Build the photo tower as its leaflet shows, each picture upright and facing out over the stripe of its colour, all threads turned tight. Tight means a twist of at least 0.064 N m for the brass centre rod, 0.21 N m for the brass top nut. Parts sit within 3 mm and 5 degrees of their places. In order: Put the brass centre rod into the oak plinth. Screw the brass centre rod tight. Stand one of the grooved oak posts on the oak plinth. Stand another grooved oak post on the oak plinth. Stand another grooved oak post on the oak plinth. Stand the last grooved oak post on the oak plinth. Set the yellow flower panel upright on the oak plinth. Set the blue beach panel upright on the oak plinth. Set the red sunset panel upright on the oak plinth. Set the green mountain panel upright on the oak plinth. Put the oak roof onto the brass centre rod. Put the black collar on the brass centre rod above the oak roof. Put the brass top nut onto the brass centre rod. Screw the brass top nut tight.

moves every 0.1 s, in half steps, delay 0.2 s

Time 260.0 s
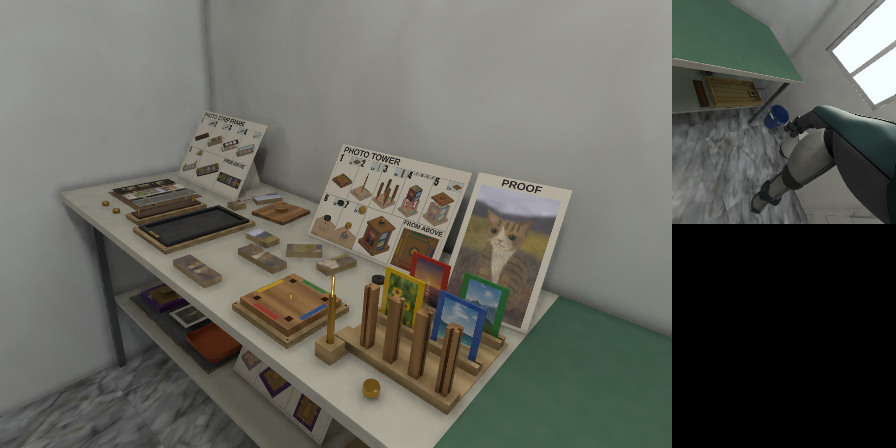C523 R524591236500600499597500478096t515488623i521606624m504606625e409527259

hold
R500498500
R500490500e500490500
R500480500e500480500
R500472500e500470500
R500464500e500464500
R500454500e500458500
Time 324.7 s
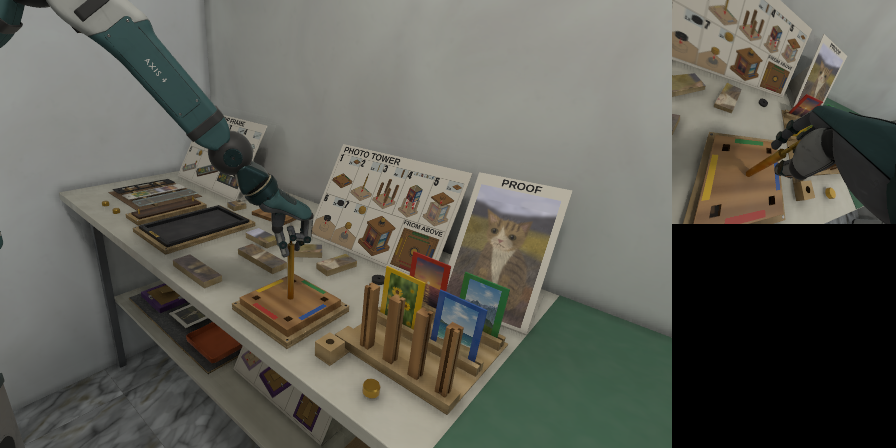C523 R482596442498600507597501523000t504536624i527558625m507544570e398480409

Rt511507499i496492498
Rt511507498i497493497
Ri497492497
Rt511509497i496491496
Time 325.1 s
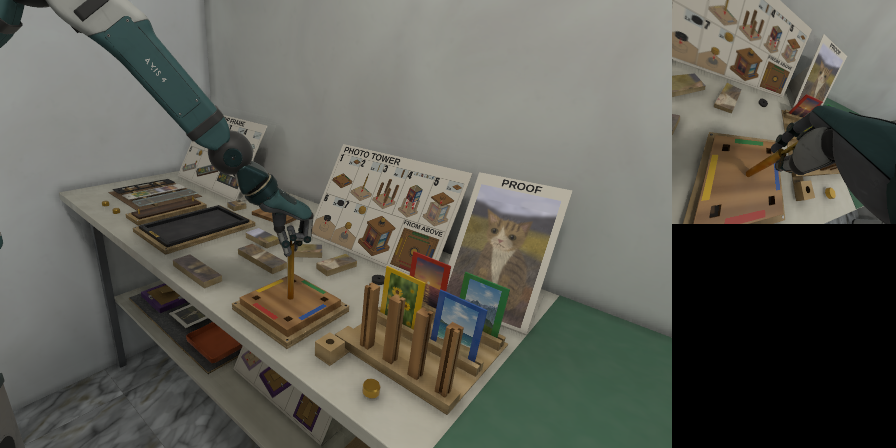C523 R482595442498600507597501523000t507539625i524555625m507544570e398480409

Rt511510496
Rt511512495i496490495
hold
Rt509514495
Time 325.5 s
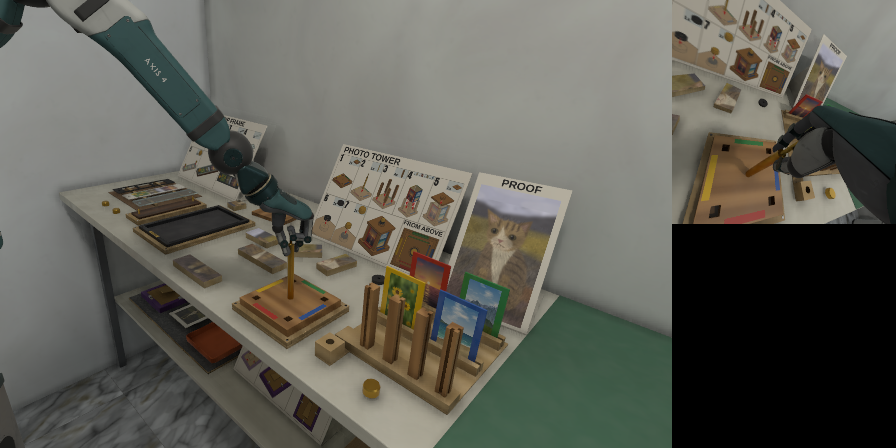C523 R482595442498600507597501523000t510536624i520556626m507544570e398480409

Rt508515495i500488496
Rt504499500i499503501
Rt503496499i499506500
Rt502496500
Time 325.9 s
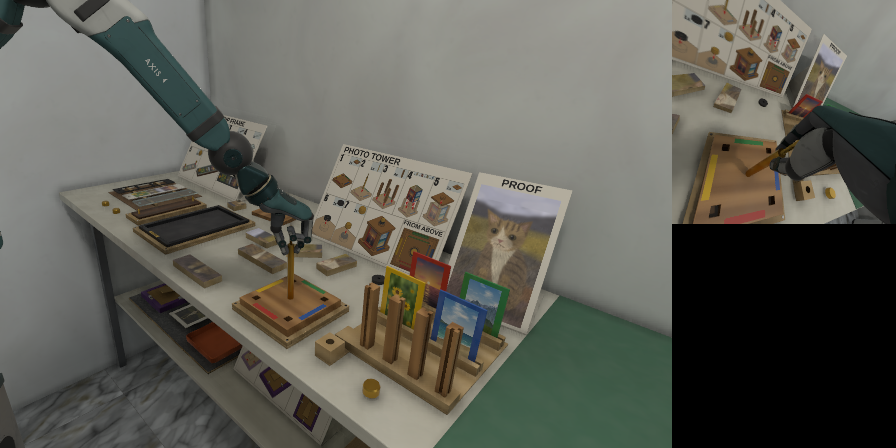C523 R482596442498600507597501523002t515534624i516558625m507544570e398480409

Rt496498500i503503500
Rt490501500i508499500
Rt487505500i512496500
Rt490507500i509494500
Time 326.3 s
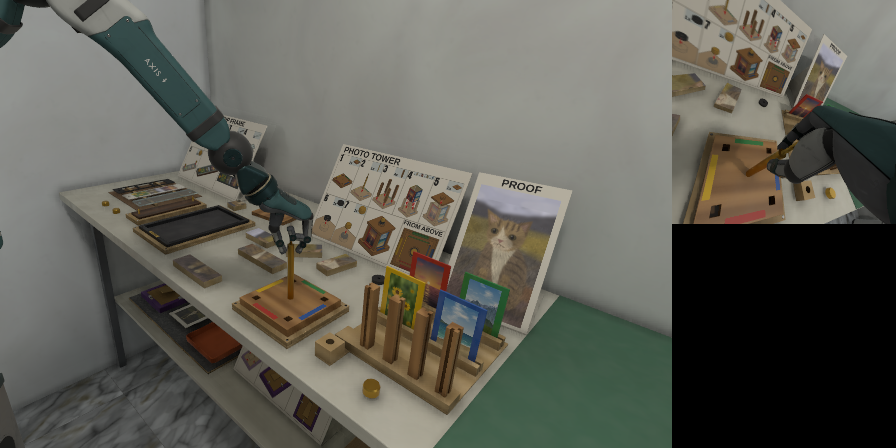C523 R482596442498600507597501523008t515531624i517563625m507544570e398480409

Rt497508499i503493499
Rt506511499i497489498
Rt510512498i494487496
Rt511507499i495492497
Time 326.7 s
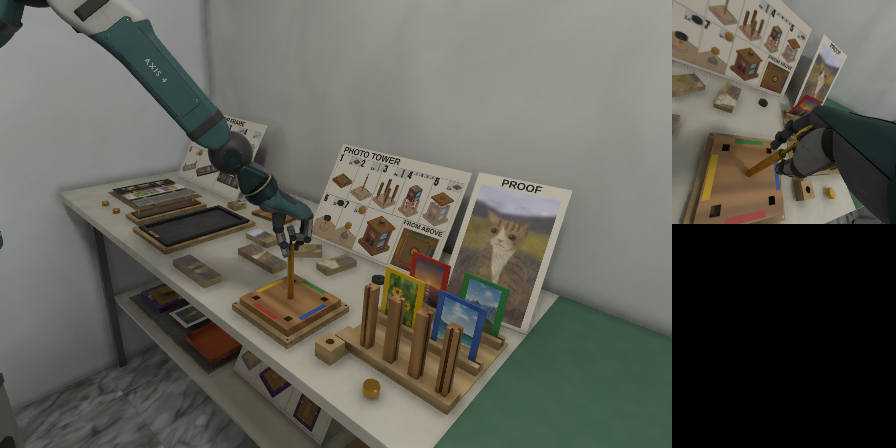C523 R482596442498600507597501523000t505539624i526555625m507544570e398480409

hold
Rt510505498
Rt511507497i497492496
Ri496491496
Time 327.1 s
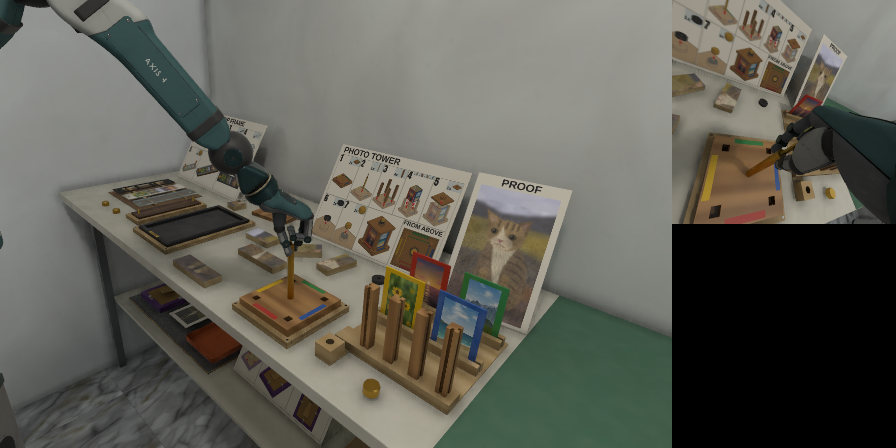C523 R482595442498600507597501523000t508540624i523555625m507544570e398480409

Rt511510497
Rt510511496i496490496
Rt510513496i498489496
R500500500
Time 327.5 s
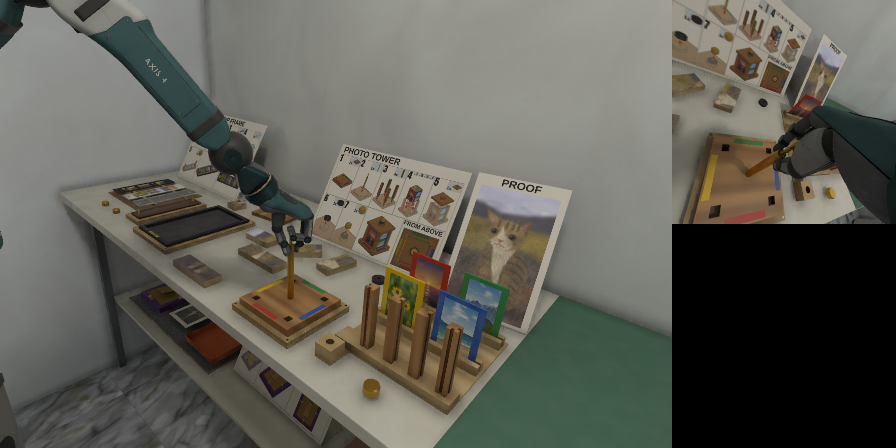C523 R482595442498600507597501523000t510536624i520557625m507544570e398480409

Rt505500499i499502500
Rt504497499i499504500
Rt504496499i499505500
Rt499497500i501504500
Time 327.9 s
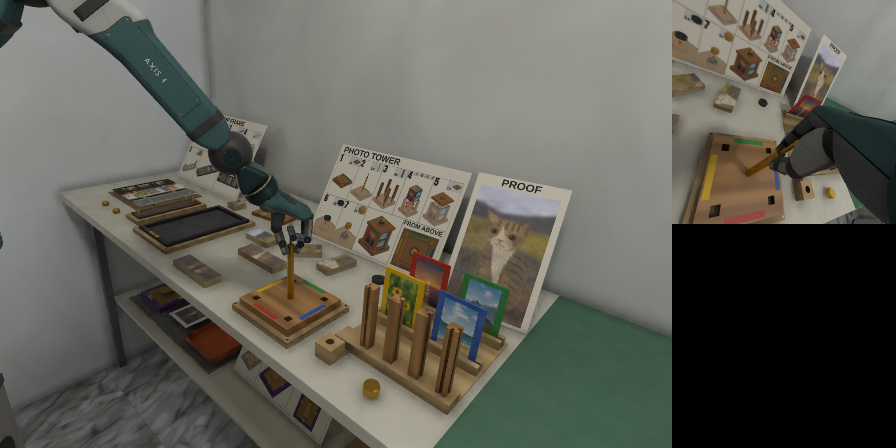C523 R482596442498600507597501523004t515533624i516560625m507544570e398480409

Rt492499500i506501500
Rt487503500i510497500
Rt488506500i511494500
Rt494508500i506493499
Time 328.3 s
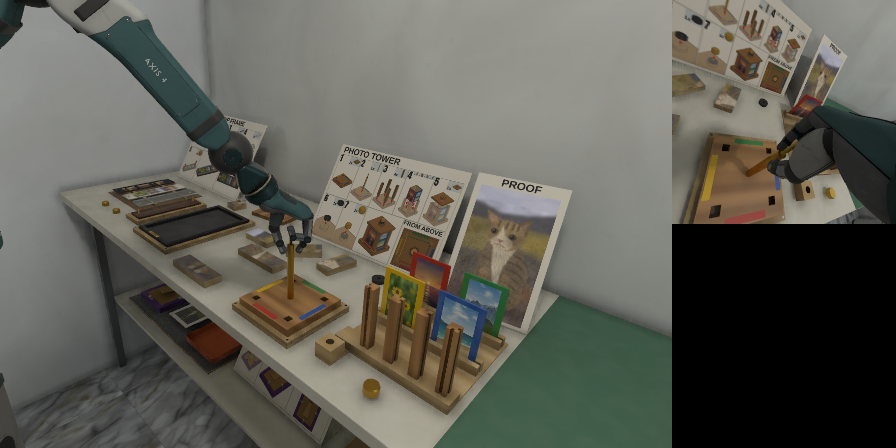C523 R482596442498600507597501523008t512531624i520563625m507544570e398480409

Rt503510499i499491498
Rt509512498i494488496
Rt510511498i494488497
Rt511507499i496493498
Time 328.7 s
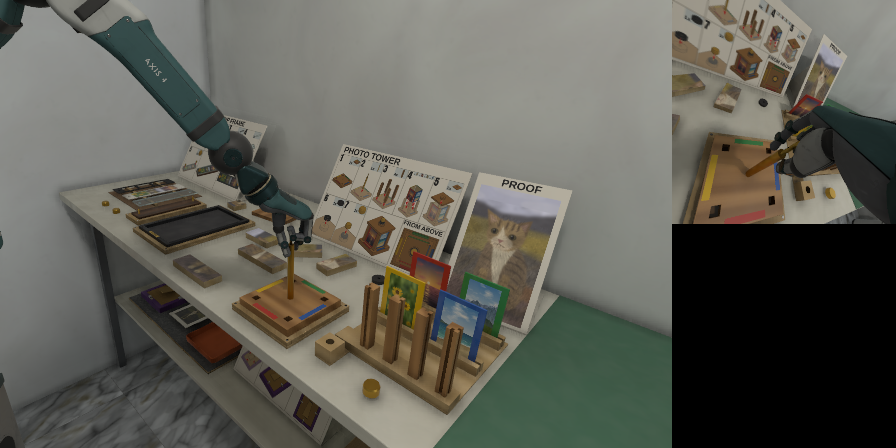C523 R482596442498600507597501523000t505539624i526554624m507544570e398480409

hold
Rt511507498i497493496
Rt510507497i496492496
Rt510508496
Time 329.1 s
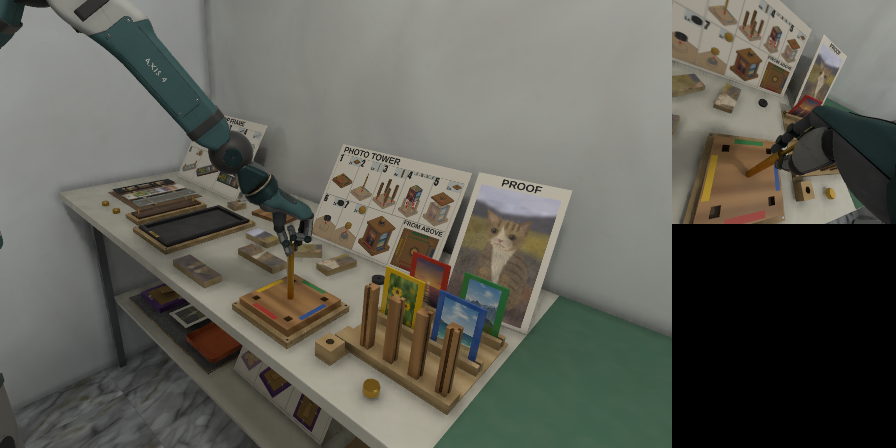C523 R482595442498600507597501523000t508540624i523554625m507544570e398480409

Rt510510496i496490496
Rt510511496
hold
hold
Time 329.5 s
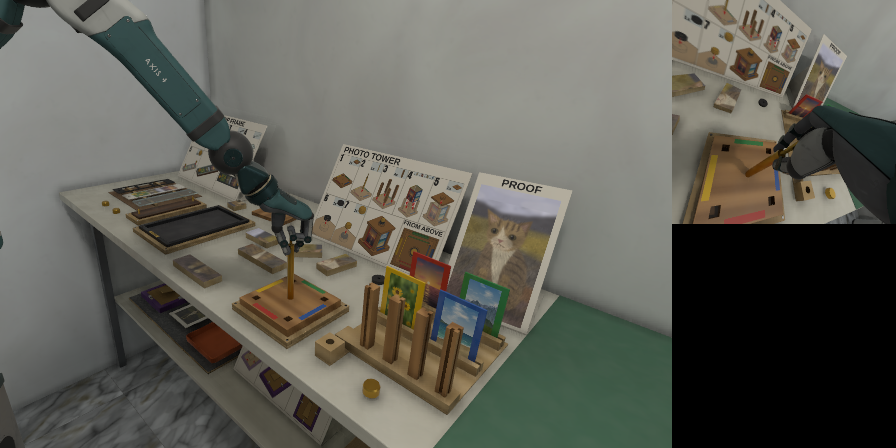C523 R482595442498600507597501523000t512536624i518557625m507544570e398480409

Rt504498500i498504500
Rt503496500i498506500
Rt501496500i499505500
Rt495498500i504503500
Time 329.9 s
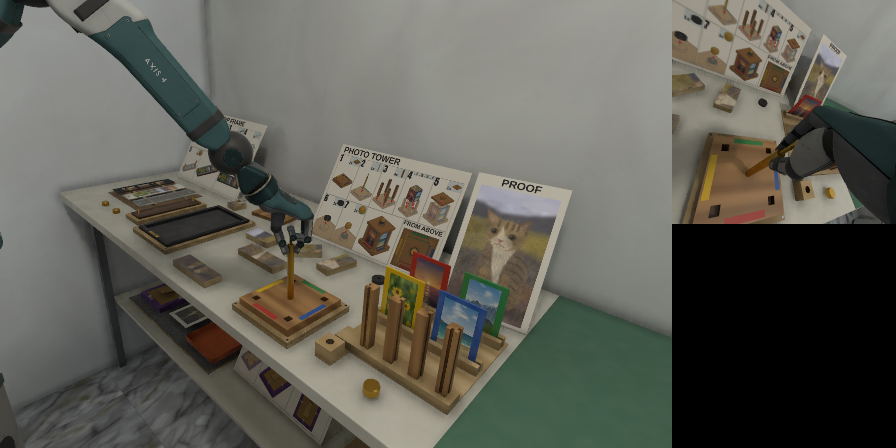C523 R482595442498600507597501523005t516533625i516560625m507544570e398480409

Rt490502500i510499500
Rt488505500i512495500
Rt491507499i508494499
Rt499508499i501492499
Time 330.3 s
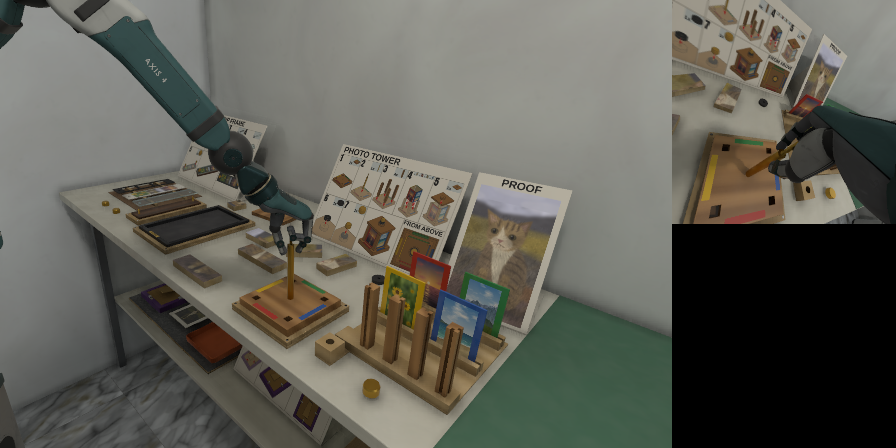C523 R482596442498600507597501523007t510532625i522562625m507544570e398480409

Rt507511498i496489497
Rt510512498i494488496
Rt511507499i496492497
hold
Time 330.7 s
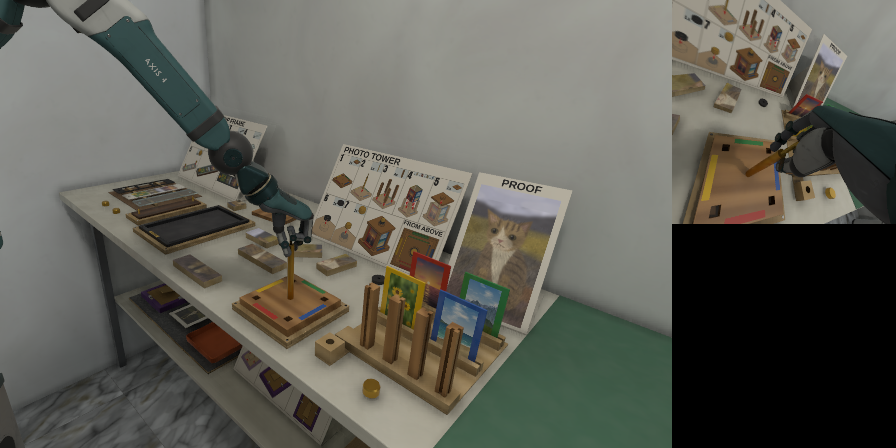C523 R482596442498600507597501523000t506539624i526554625m507544570e398480409

Rt511508498i497492497
Rt511509497i496492496
Ri495491496
Rt511511496i495490496
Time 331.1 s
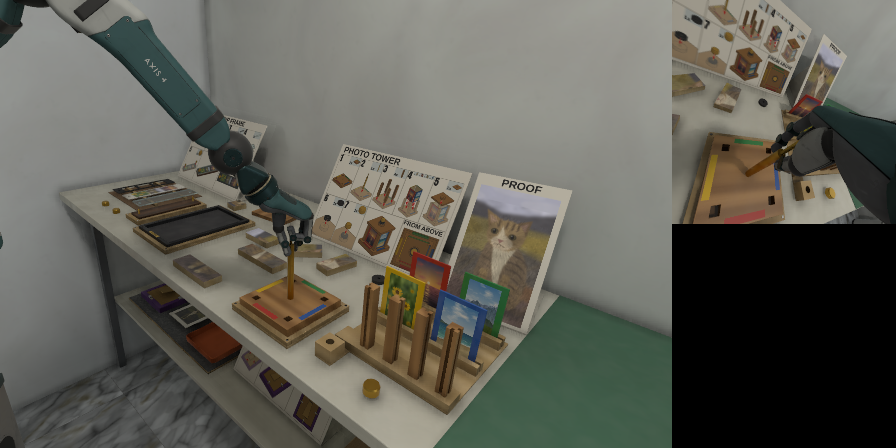C523 R482595442498600507597501523000t508538624i524555625m507544570e398480409

hold
Rt510513495i498489496
Rt509514495
Rt505500499i498502500
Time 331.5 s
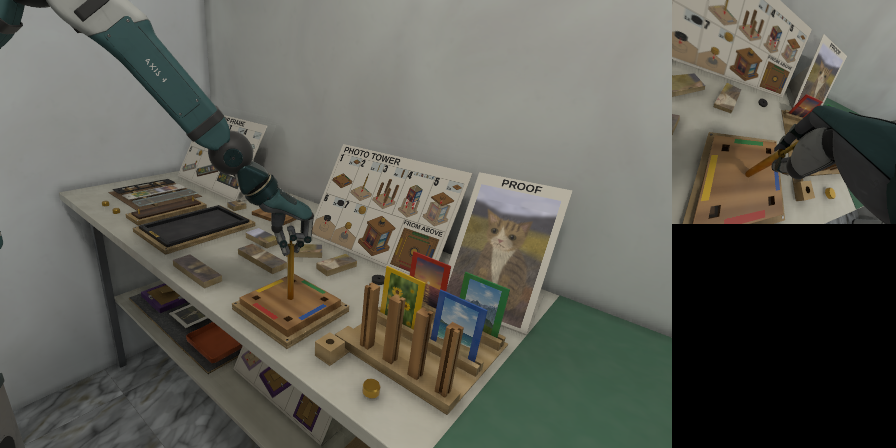C523 R482595442498600507597501523001t512535625i518557625m507544570e398480409

Rt504497499i499505500
Rt502496500i499506500
Rt498497500i502504500
Rt491500500i507501500
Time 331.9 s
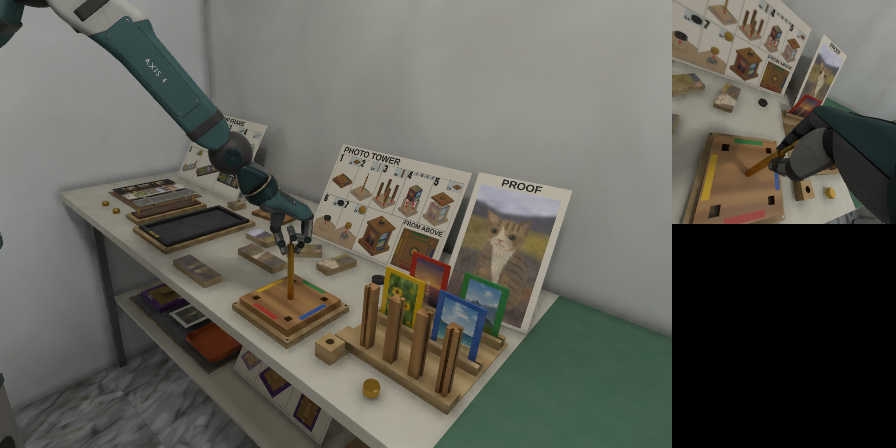C523 R482596442498600507597501523005t516532624i516560625m507544570e398480409

Rt487504500i511496500
Rt489507500i511494500
Rt496508499i505493499
Rt504510499i498490498
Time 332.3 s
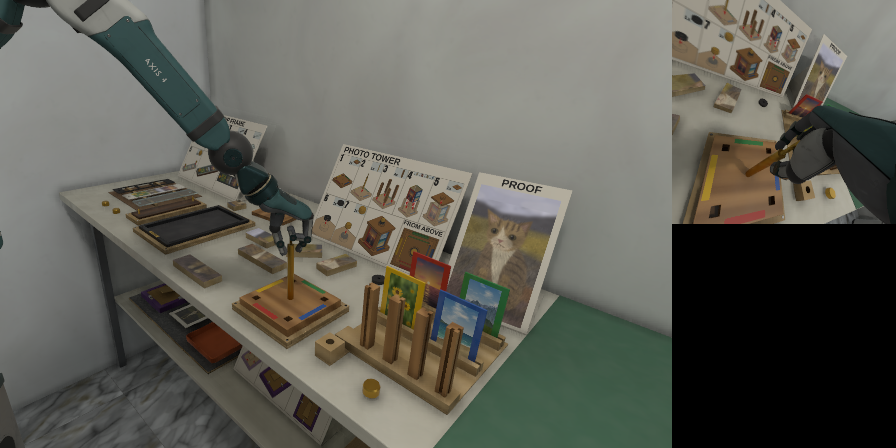C523 R482595442498600507597501523005t506532624i524561625m507544570e398480409

Rt510512498i494488496
Rt512508499i495491497
hold
Ri496492497
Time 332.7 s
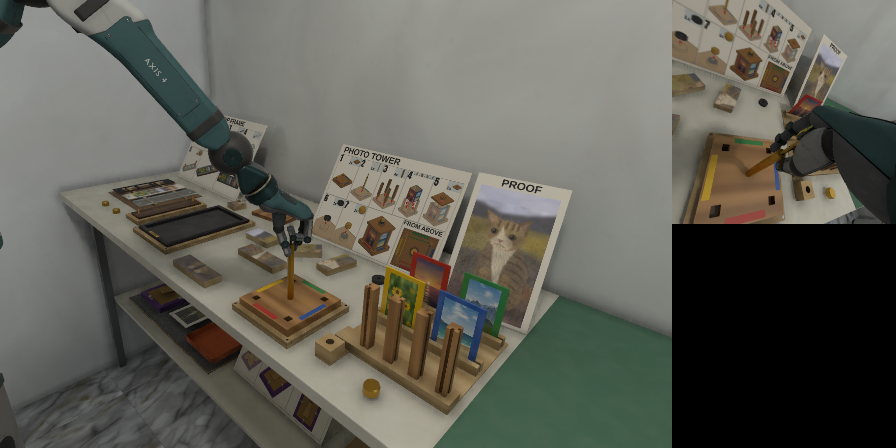C523 R482595442498600507597501523000t506540624i525554625m507544570e398480409

Rt510508498
Rt510509497i495491496
Rt511510496
Ri496490495
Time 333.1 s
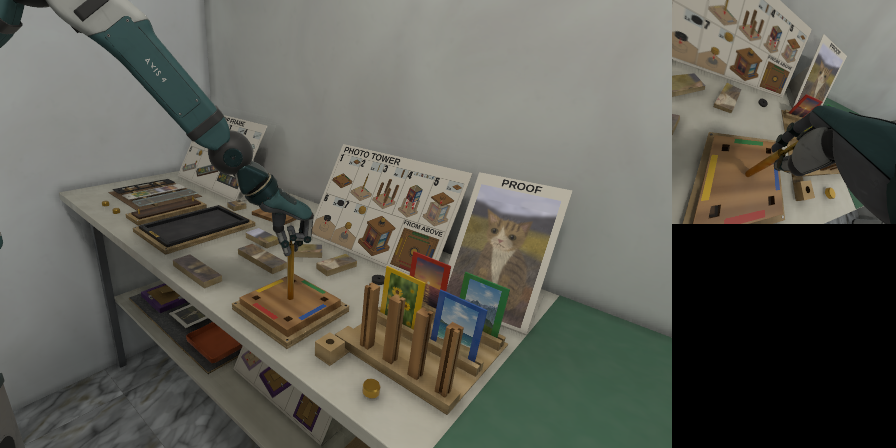C523 R482595442498600507597501523000t509537625i522556625m507544570e398480409

Rt510513495
hold
Rt505501499i499501500
Rt504498500i499504501
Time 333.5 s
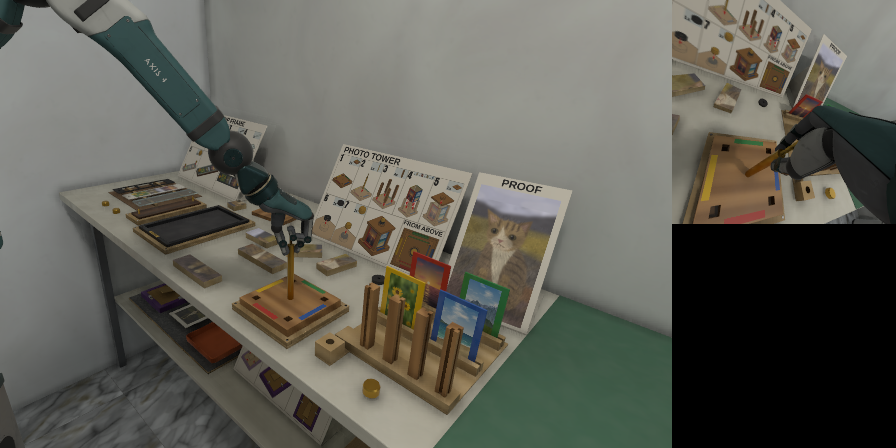C523 R482596442498600507597501523001t513534625i516557625m507544570e398480409

Rt504496500i499506501
Rt500497500i500504500
Rt494499500i505502500
Rt489503500i510498500
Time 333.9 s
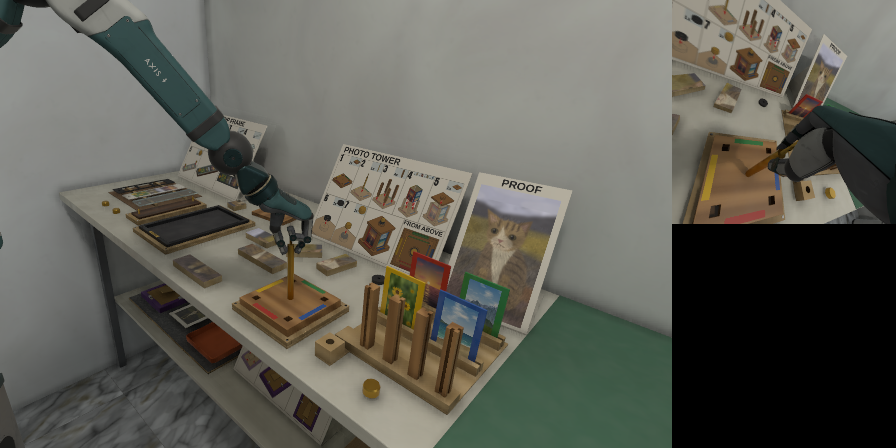C523 R482596442498600507597501523007t517531625i515562626m507544570e398480409

Rt488506500i512495500
Rt493507499i508493499
Rt501509499i501491498
Rt508511498i495488497
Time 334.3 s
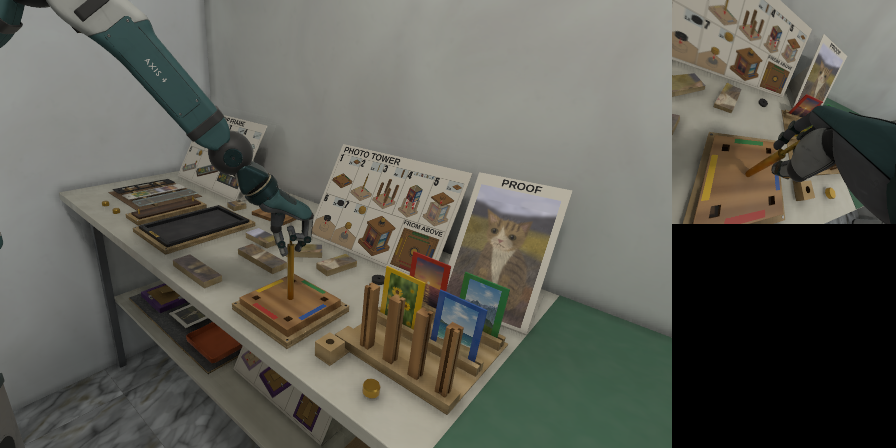C523 R482595442498600507597501523003t505534625i527560626m507544570e398480409

Rt510512498i493488496
Rt510507499i495492498
Rt510507499i496493497
Rt510507498
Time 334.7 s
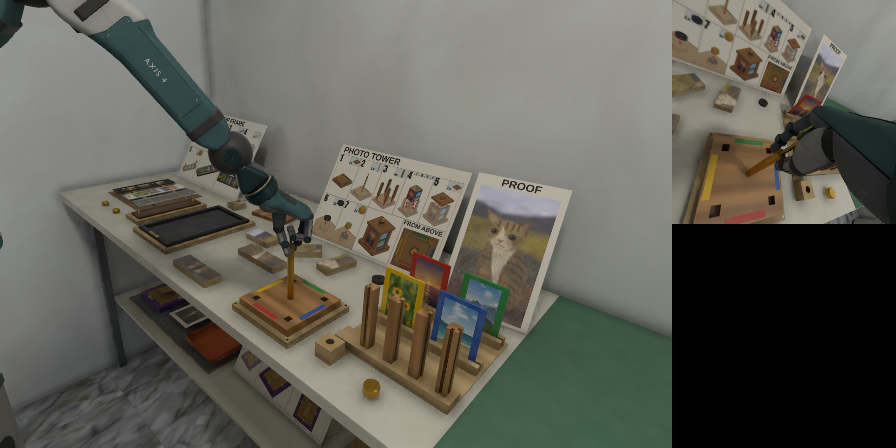C523 R482595442498600507597501523000t506539624i524554625m507544570e398480409

Rt510508497i496492496
Rt511509497
Rt512510496i496491496
hold
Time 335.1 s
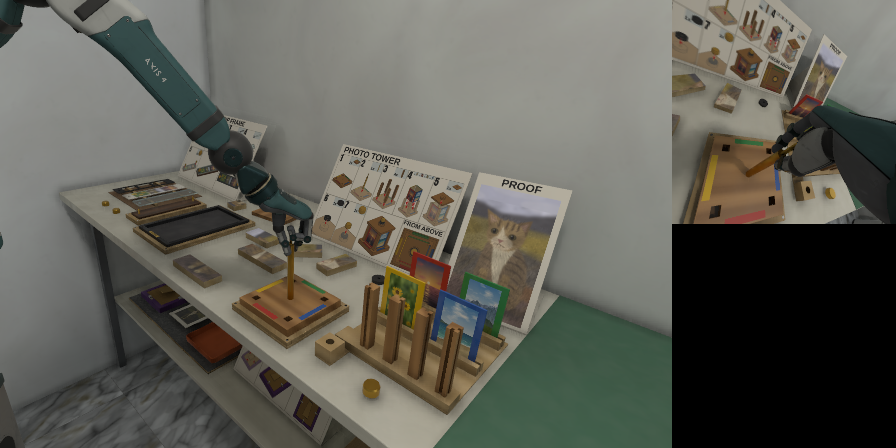C523 R482595442498600507597501523000t507538624i522555625m507544570e398480409

Ri498490496
Rt513513496
Rt510498500i497504500
Rt509495500i498507500
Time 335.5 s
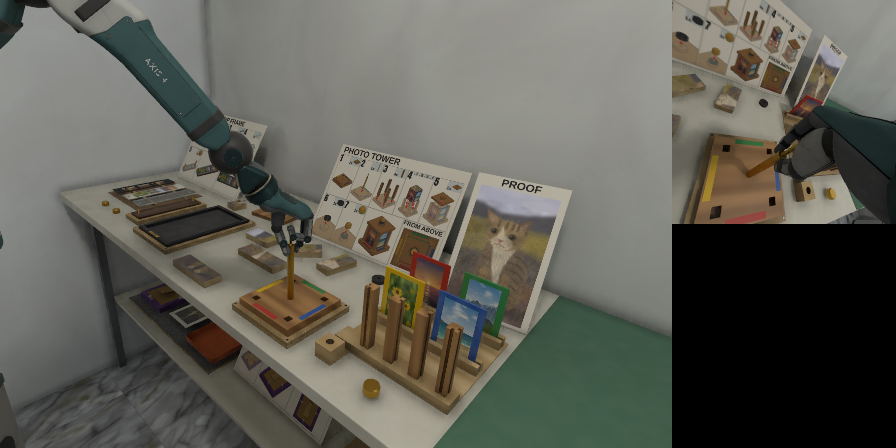C523 R482596442498600507597501523000t508536624i517557625m507544570e398480409

Rt507495500
Rt498497500i503503500
Rt491501500i509499500
Rt487504500i512496500
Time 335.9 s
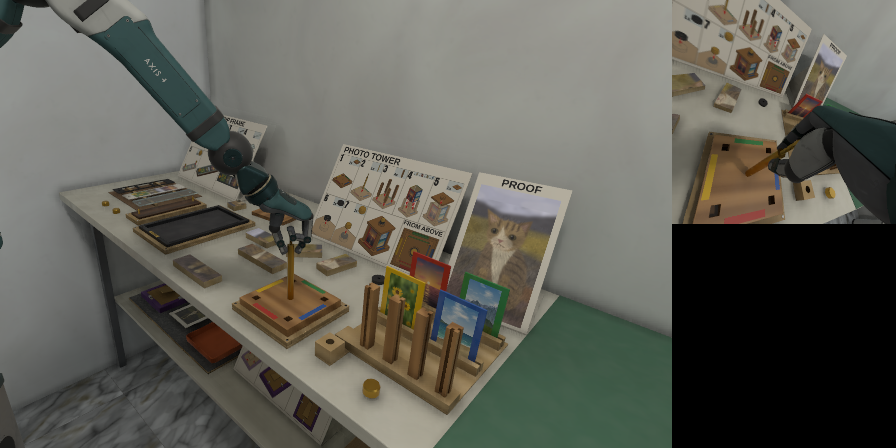C523 R482596442498600507597501523007t517531624i515562625m507544570e398480409

Rt490507500i509494500
Rt498508500i503493499
Rt506511499i497490498
Rt510512498i494487496
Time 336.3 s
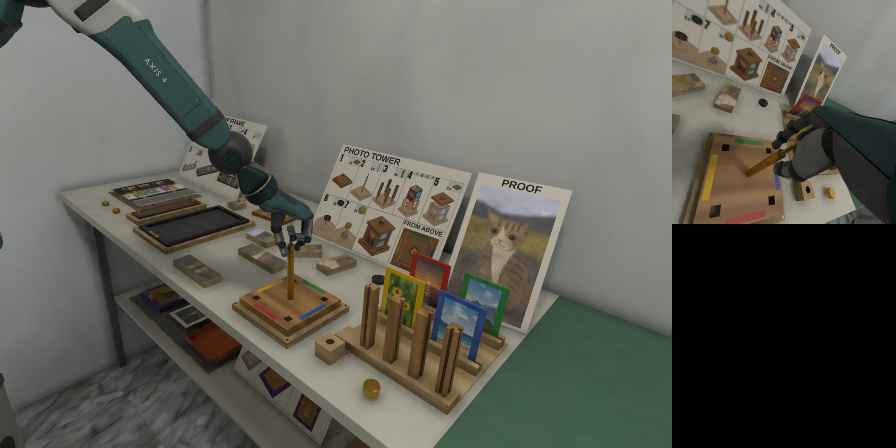C523 R482596442498600507597501523000t504537624i528557625m507544570e398480409

Rt511507499i495492498
hold
Ri496493497
Rt509507497i496492496
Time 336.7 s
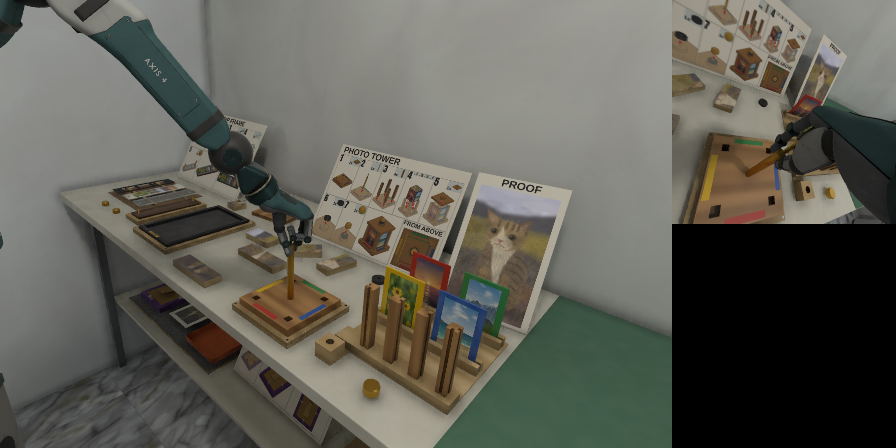C523 R482595442498600507597501523000t508540624i523554625m507544570e398480409

Rt510508497
Rt512509497i497491496
Rt512509497i497491496
Rt512510496i497490496
Rt513511496
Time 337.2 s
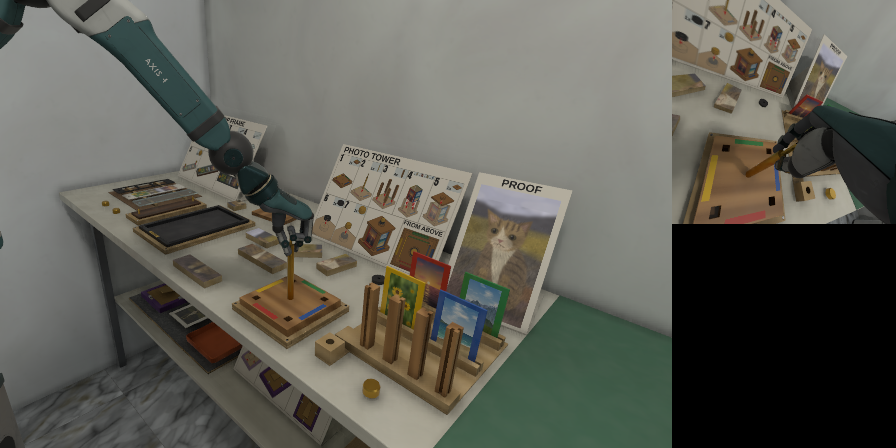C523 R482596442498600507597501523000t507539623i519556625m507544570e398480409

Rt509509497i501490496
Rt507502499i501498499
Rt506494501i499506501
Rt506493501i498508501
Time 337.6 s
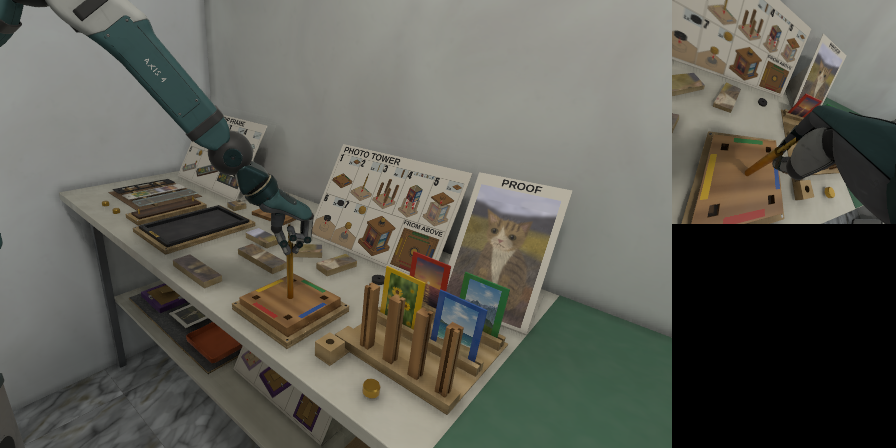C523 R482595441498600507597501523000t512538623i517555624m507544570e398480409

Rt505494501
Rt501497500
Rt499499500i501502500
Rt498499500
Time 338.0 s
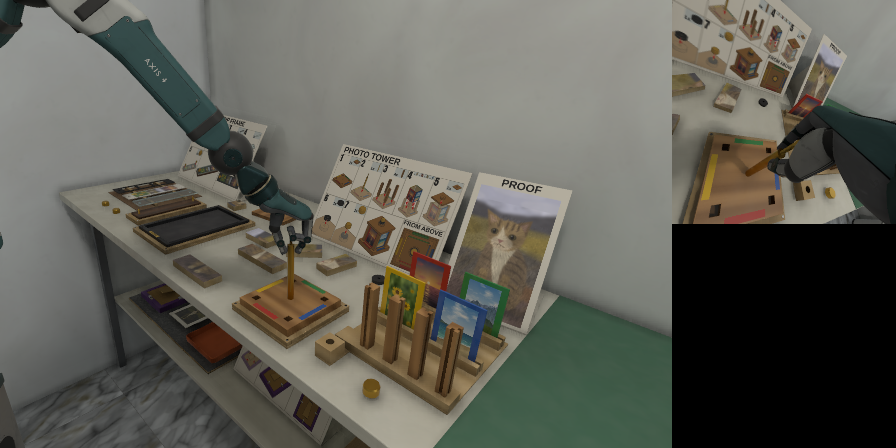C523 R482596442498600506597501523007t517531624i515562625m507544570e398480409

Rt500500501i499500500
Rt499500500i499500500m499500502
Rm499499503
Rt499496500i500504500m500500502
Rt500493500i500506500m500500502
Rt500494500i500506500
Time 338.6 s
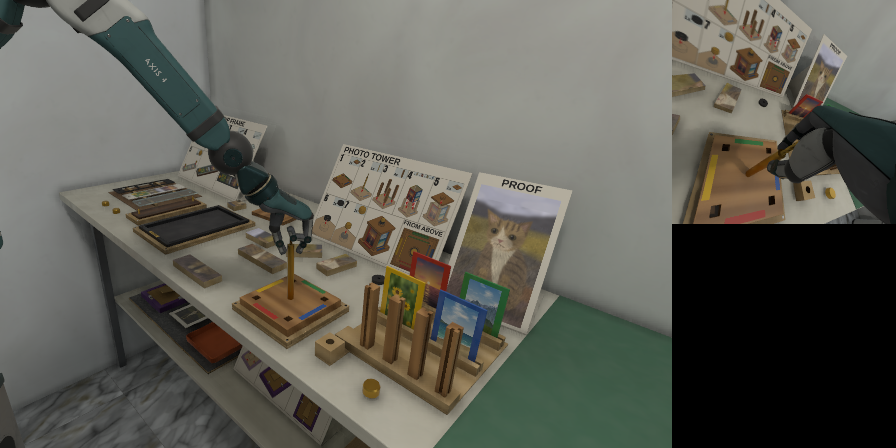C523 R482596442498600507597501523009t515529624i515564625m506543573e398480409

hold
hold
hold
R500498500
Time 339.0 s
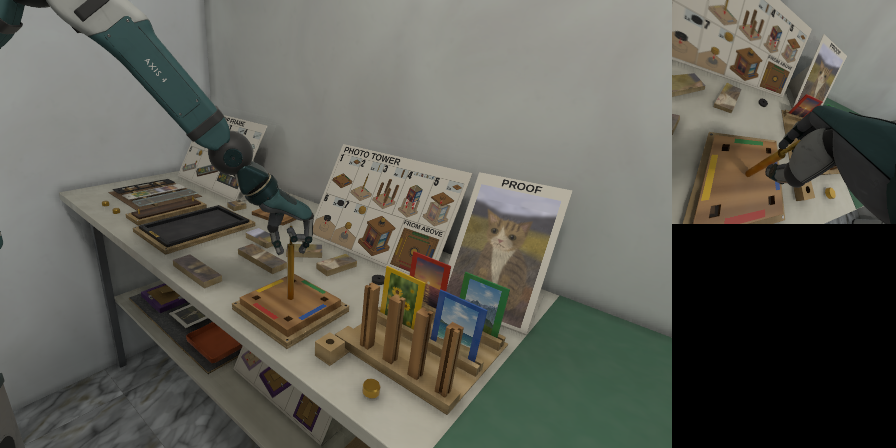C523 R482595442498600507597501523018t515524624i515570625m506543574e398480409

R500484500
R500466500
R500446500
R500436500
R500444500
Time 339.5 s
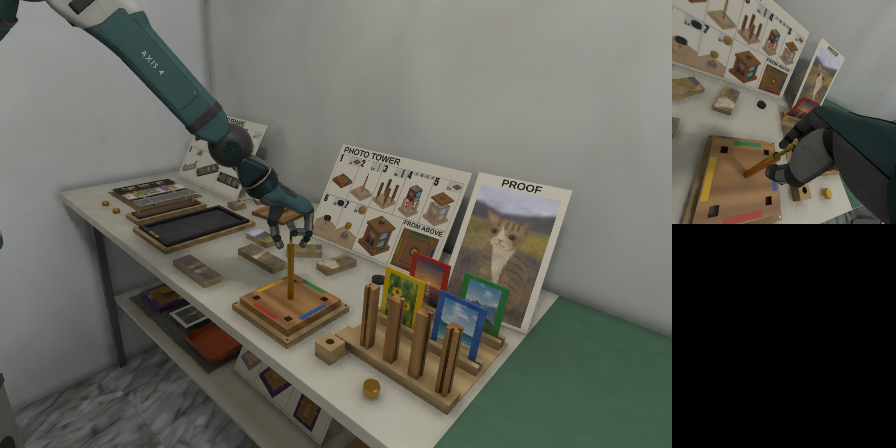C523 R482589442498600507597501523018t515524624i515570625m506543574e395477408

R500460500
R500478500
hold
hold
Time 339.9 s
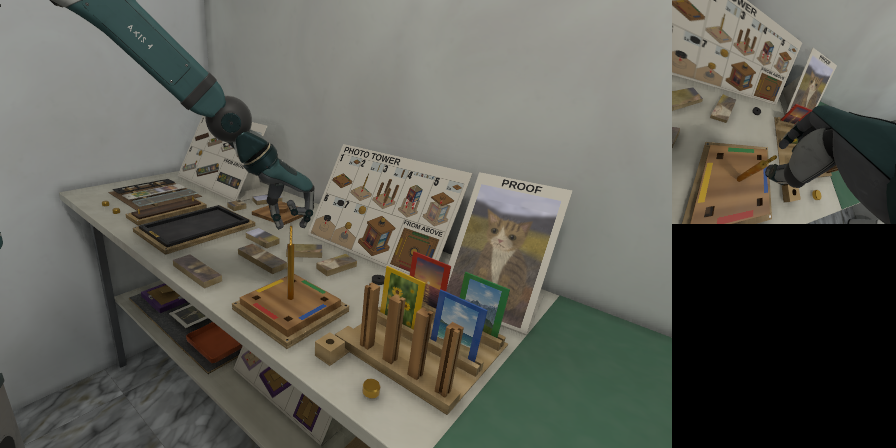C523 R482580442498600507597501523018t515524624i515570625m506543574e391473406

hold
Rt500499500i500501500m500500501
Rt500493501i500509501m500501508
Rt500480502i502522502m499509530
Rt500470500i502526500m497536547
Rt501475498i502524497m497558540
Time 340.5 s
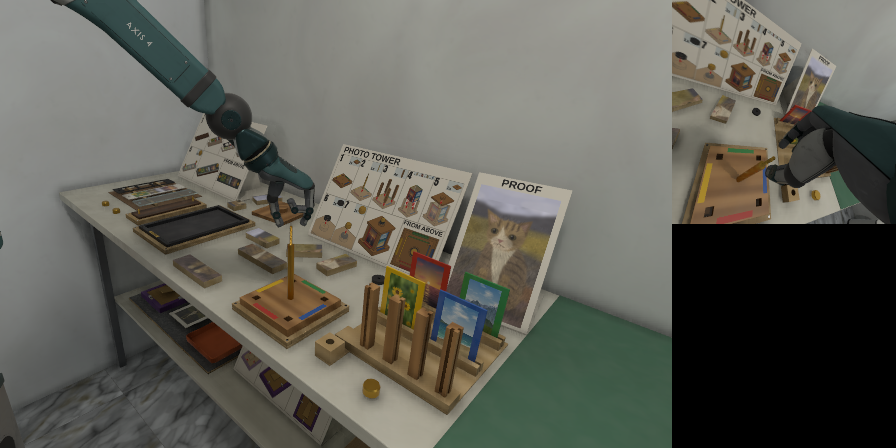C523 R482580442498600507597501523025t515520625i515575626m506543579e390473406

Rt500482497i502515497m499553521
Ri504509498m500528504
Rm501512499
hold
